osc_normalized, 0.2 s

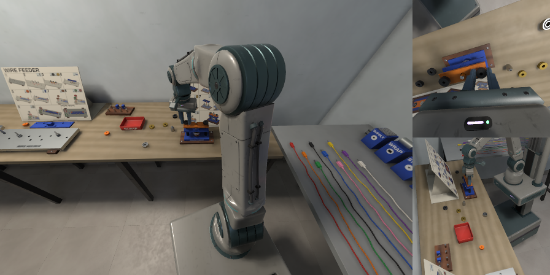R 516 45 120, 0 0 -100, 49 87 0, 24. Camera -2 124 556, 64 -23 -73, -33 -94 0

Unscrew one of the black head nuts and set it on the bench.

[-0.002, -0.002, 0.002, -0.001, 0.002, -0.040, 0.38]
